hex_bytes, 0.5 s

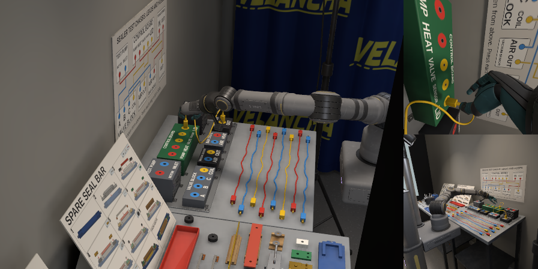R -18 843 1828, -8 69 72, -99 -12 0, 12, tips 13 22 105, 13 57 106, 5 36 62. Base. Camera 969, 2 44 90, 100 -3 0

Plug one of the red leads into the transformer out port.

63E41E9C88AB80B82FDB7800800800800800800800800800800800800
